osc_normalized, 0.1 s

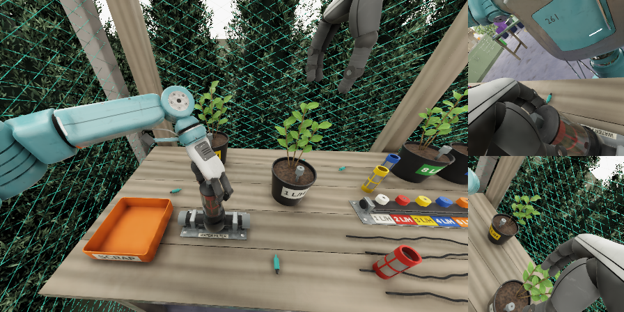R 471 -186 426, 0 0 -100, 99 13 0, 58, tips 15 11 125, 21 83 126, 4 84 125. L 471 30 160, 1 1 -100, 72 70 1, 47, tips 14 -16 124, 21 -79 125, 4 -78 125. Base. Camera 204 -7 481, 79 -7 -61, -9 -100 0

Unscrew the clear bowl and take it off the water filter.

[0.000, 0.000, 0.000, 0.000, 0.000, 0.000, -0.21, 0.000, 0.000, 0.000, 0.000, 0.000, 0.000, 0.000, 0.000, 0.000, 0.000, 0.001, 0.007, -0.003, -0.006, 0.341, 0.33, 0.002, -0.011, -0.006, 0.001, 0.011, -0.007, -0.001, 0.015, -0.002, 0.000, 0.000, 0.000]
